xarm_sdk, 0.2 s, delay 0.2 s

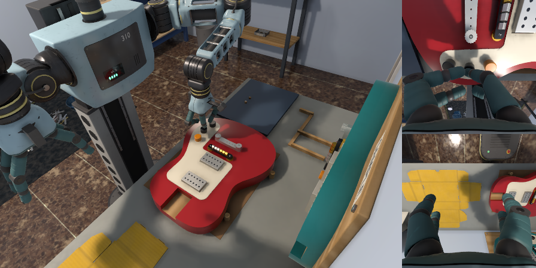R 353 -361 321, 0 0 -100, 0 100 0, 112, tips 19 -66 131, 19 66 131, -19 66 131, -19 -66 131. L 357 83 80, 1 0 -100, -1 -100 0, 0, tips 1 -2 131, 19 -13 106, -19 -13 106, -19 13 106. Base. Camera 776 -415 684, -47 53 -71, 80 60 -7
right.set_servo_cartesian([352.9, -361.2, 320.5, 179.9, 0.0, -180.0])
right.set_gripper_position(850)
right.move_thumb(18.6, -65.9, 131.1)
right.move_index(18.6, 65.8, 131.2)
right.move_middle(-18.6, 65.7, 131.2)
right.move_ring(-18.6, -65.8, 131.2)
left.set_servo_cartesian([357.5, 82.8, 79.9, 179.9, -0.3, -0.7])
left.set_gripper_position(0)
left.move_thumb(1.4, -2.2, 131.2)
left.move_index(18.6, -13.2, 105.7)
left.move_middle(-18.6, -12.8, 105.6)
left.move_ring(-18.6, 12.6, 105.7)
base.move(0.0, 0.0, 0.0)

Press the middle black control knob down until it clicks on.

right.set_servo_cartesian([354.4, -361.2, 320.6, 180.0, -0.1, -180.0])
right.move_thumb(18.6, -65.8, 131.2)
right.move_index(18.6, 65.7, 131.2)
right.move_ring(-18.6, -65.7, 131.2)
left.set_servo_cartesian([360.7, 98.3, 92.7, 180.1, 0.1, -0.7])
left.set_gripper_position(25)
left.move_thumb(1.2, 6.3, 134.2)
left.move_index(18.6, -13.0, 105.5)
left.move_middle(-18.6, -12.2, 105.4)
left.move_ring(-18.6, 12.1, 105.7)
base.move(0.2, 0.0, 0.0)
